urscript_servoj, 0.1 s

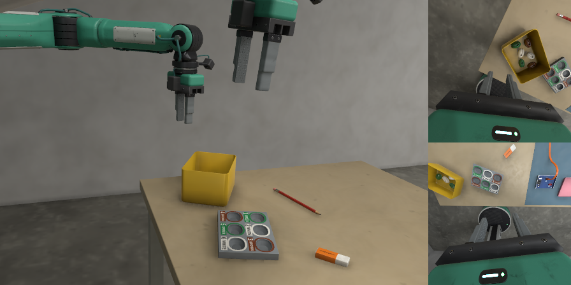R joints 110 46 -96 91 -70 98 -132, 606 -262 345, -7 7 -100, -2 -100 -6, 58. L joints 92 27 -92 80 -88 89 -120, 681 134 194, 0 0 -100, 13 -99 0, 31. Torso joints 639. Camera 259 -738 404, 49 83 -28, 86 -50 4
servoj([1.9286, 0.8011, -1.6833, 1.5952, -1.2266, 1.7065, -2.3096]) # right
rq_move(121) # right
servoj([1.6078, 0.4746, -1.6115, 1.3895, -1.5371, 1.5551, -2.0935]) # left
rq_move(183) # left
set_torso([0.639])

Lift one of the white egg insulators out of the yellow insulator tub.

servoj([1.9183, 0.7969, -1.6792, 1.5788, -1.2093, 1.7036, -2.3097]) # right
servoj([1.5583, 0.3650, -1.6230, 1.2612, -1.5670, 1.5036, -2.0673]) # left
